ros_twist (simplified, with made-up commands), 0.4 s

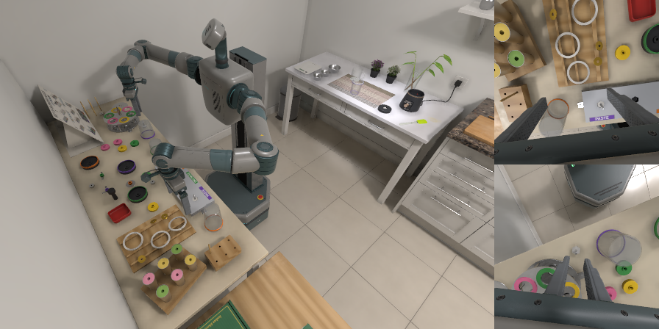R 433 -389 118, 0 0 -100, 52 85 0, 30. L 582 404 177, 0 0 -100, 0 -100 0, 128. Base. Camera 763 1060 1048, -44 -53 -72, -77 63 0

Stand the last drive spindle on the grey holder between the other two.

right_twist: {linear: {x: -0.002, y: 0.000, z: -0.037}, angular: {x: 0.00, y: 0.00, z: 0.00}}
right_gripper: {position: 0.030}
left_twist: {linear: {x: -0.001, y: 0.000, z: 0.001}, angular: {x: 0.00, y: 0.00, z: 0.00}}
left_gripper: {position: 0.128}
cmd_vel: {linear: {x: 0.000, y: 0.000}, angular: {z: 0.000}}
